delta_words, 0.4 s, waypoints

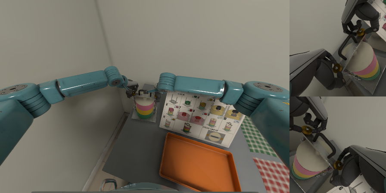R 76 438 416, 0 100 0, 2 0 100, 18, tips 15 24 107, 19 69 108, 6 45 72. L -75 439 442, 0 100 0, -49 0 -87, 13, tips 17 -27 106, 17 -66 108, 6 -45 63. Base. Head 0 46. Camera 629, 0 72 69, 100 0 0

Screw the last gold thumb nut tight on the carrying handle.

R right 0 tipaway 0 close 9t489507499i511493500m500500500 L right 0 tipaway 0 close 13t499496498i501508497m500500500 B500500500 E501500
